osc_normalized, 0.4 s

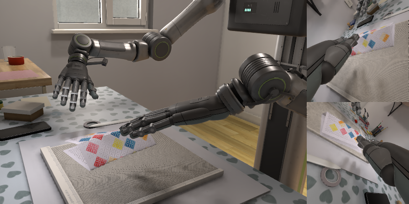R 788 -96 806, 20 19 -96, 18 96 23, 32, tips 66 124 88, 32 171 115, 5 176 129, -21 172 116, -47 146 101. L 644 299 813, 20 -10 -97, -75 62 -22, 35, tips 66 -124 89, 31 -170 116, 5 -182 121, -21 -172 115, -48 -147 101. Camera 928 766 1106, -41 -86 -30, -90 43 3

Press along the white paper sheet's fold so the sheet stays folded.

[0.000, 0.001, 0.000, 0.000, 0.000, 0.000, 0.41, 0.000, 0.000, 0.000, 0.000, 0.000, 0.000, 0.000, 0.017, -0.014, 0.000, 0.000, 0.000, 0.000, 0.000, 0.000, -0.002, 0.003, 0.000, 0.000, 0.000, 0.000, 0.40, 0.000, 0.000, 0.000, 0.000, 0.000, 0.000, 0.000, 0.000, 0.000, 0.000, 0.000, 0.000, 0.000, 0.000, 0.000]
